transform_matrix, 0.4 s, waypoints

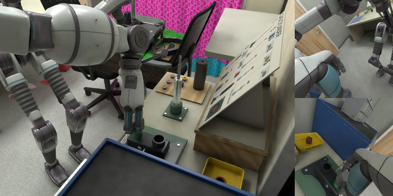R 697 2 114, 0 2 -100, 59 -81 -2, 36, tips 22 29 153, 30 86 154, 5 84 153. L 451 120 278, 0 0 -100, 32 95 0, 57, tips 21 -19 153, 30 -97 155, 6 -97 154. Base. Camera 1087 -371 637, -53 58 -62, 74 67 -1
right matrix: 0.807 0.590 0.003 0.697 0.590 -0.807 0.025 0.002 0.017 -0.018 -1.000 0.114; gripper: 0.036; thumb: 0.022 0.029 0.153; index: 0.030 0.086 0.154; middle: 0.005 0.084 0.153
left matrix: -0.947 0.321 0.001 0.451 0.321 0.947 0.000 0.120 -0.001 0.001 -1.000 0.278; gripper: 0.057; thumb: 0.021 -0.019 0.153; index: 0.030 -0.097 0.155; middle: 0.006 -0.097 0.154
base: 0.000 0.000 0.000

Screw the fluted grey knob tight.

right matrix: 0.965 -0.264 -0.004 0.696 -0.264 -0.965 0.012 0.002 -0.007 -0.011 -1.000 0.113; gripper: 0.021; thumb: 0.025 0.060 0.144; index: 0.029 0.063 0.147; middle: 0.006 0.077 0.151
left matrix: -0.947 0.321 0.001 0.452 0.321 0.947 -0.001 0.120 -0.001 0.000 -1.000 0.278; index: 0.030 -0.097 0.154
